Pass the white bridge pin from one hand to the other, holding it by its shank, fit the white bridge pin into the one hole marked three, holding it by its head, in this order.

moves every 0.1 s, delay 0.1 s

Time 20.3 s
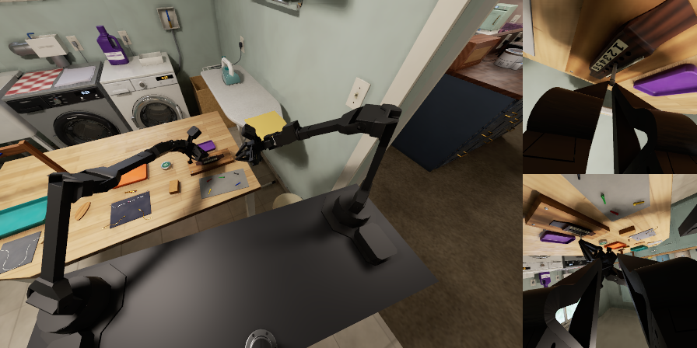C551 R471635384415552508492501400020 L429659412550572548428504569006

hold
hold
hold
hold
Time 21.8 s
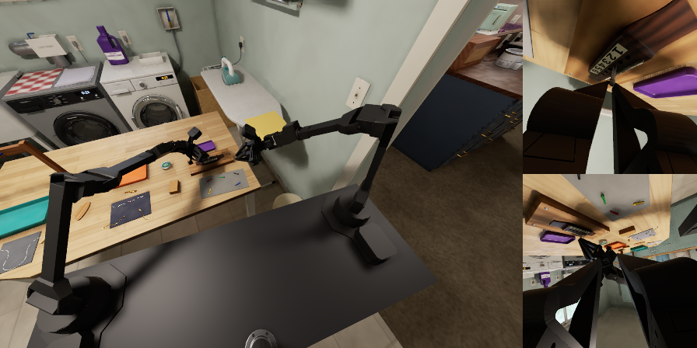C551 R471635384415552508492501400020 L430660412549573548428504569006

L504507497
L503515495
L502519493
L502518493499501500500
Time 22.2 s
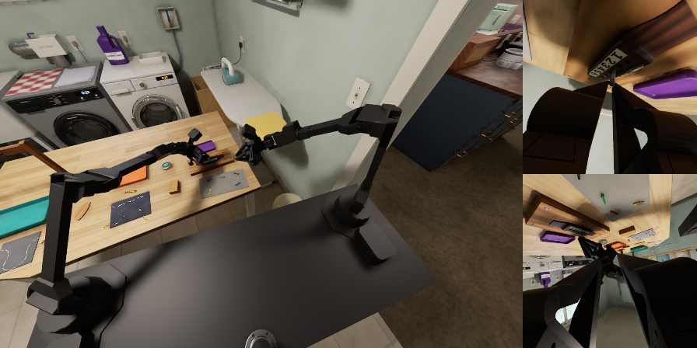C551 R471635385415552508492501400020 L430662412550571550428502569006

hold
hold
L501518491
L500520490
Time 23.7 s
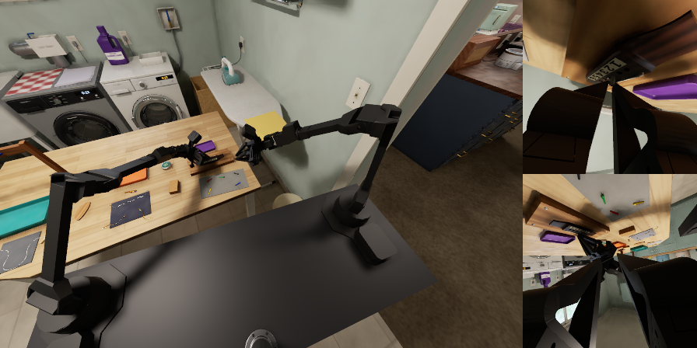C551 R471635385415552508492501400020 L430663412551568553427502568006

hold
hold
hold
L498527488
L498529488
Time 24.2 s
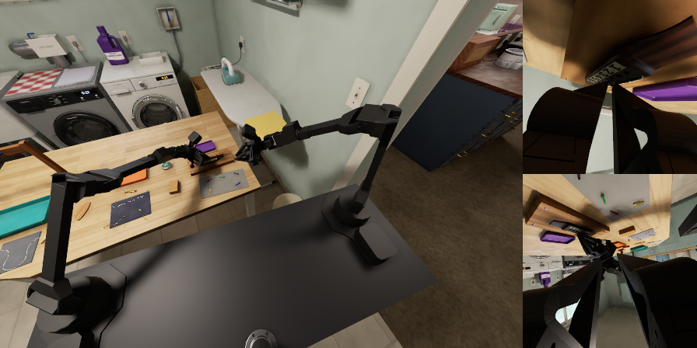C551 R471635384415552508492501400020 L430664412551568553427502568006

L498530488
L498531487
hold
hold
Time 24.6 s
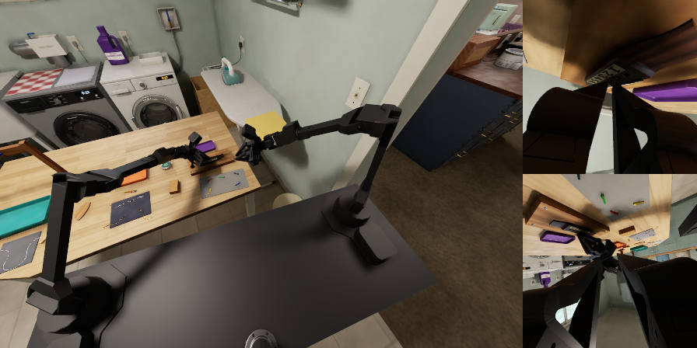C551 R471635385415552508492501400020 L430665412551568553427501569006

L497522491
L497514494
L497506498
L496499502495501503510
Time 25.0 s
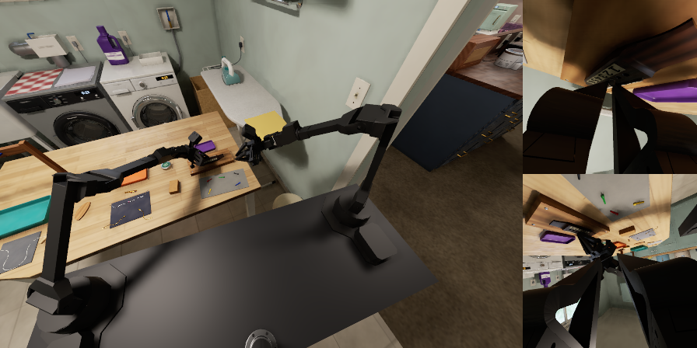C551 R471635384415552508492501400020 L430665412551569551427502569006

L496498503497501502508
L494496505
L496488506
L496478508
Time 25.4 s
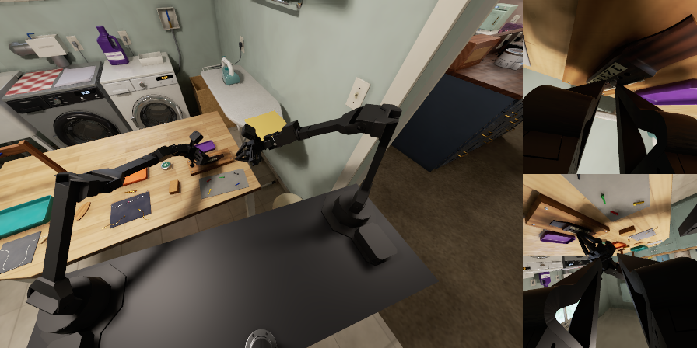C551 R471635384415552508492501400020 L430665412550572548429503570014

L497468509
L497458509502499499508
L492451503
L484445496505499499513
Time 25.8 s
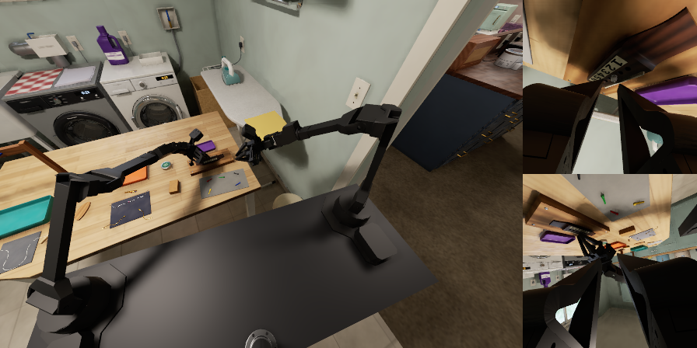C551 R471635384415552508492501400020 L430663411549575545429506570022

L477439490506499498500
L472443484505499498508
L473449484
L477454486
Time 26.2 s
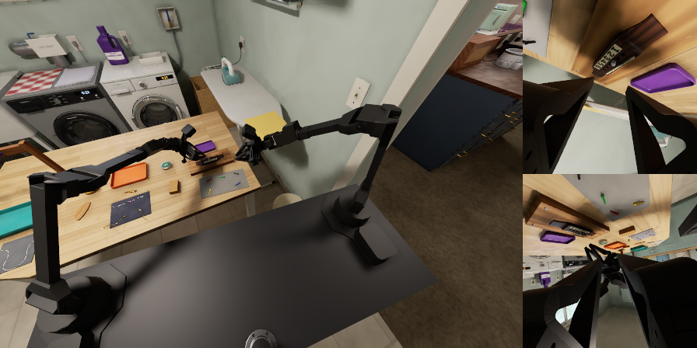C551 R471635384415552508492501400020 L423652406550574546429505570040

L485462491
hold
hold
hold
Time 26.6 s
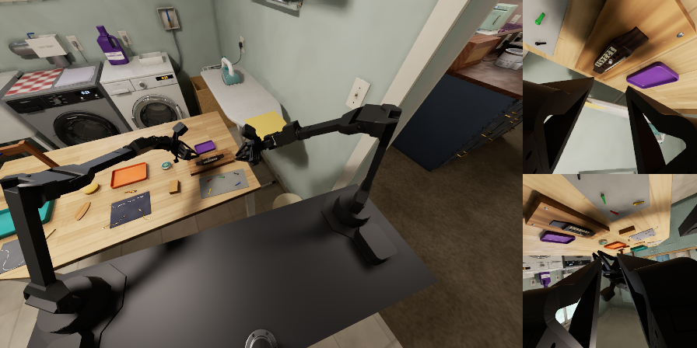C551 R471635384415552508492501400020 L420649403550574545428505569040

hold
hold
hold
hold
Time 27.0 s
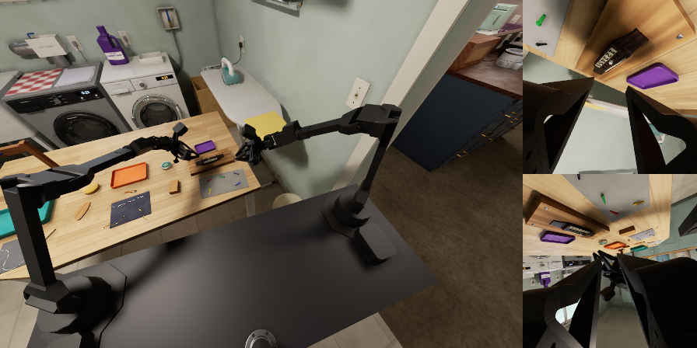C551 R471635384415552508492501400020 L420649403550574545428506569040

hold
hold
hold
hold
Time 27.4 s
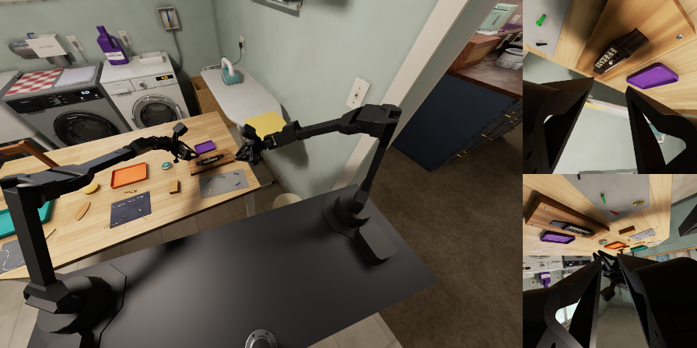C551 R471635384415552508492501400020 L420649403550574545428506569040

done
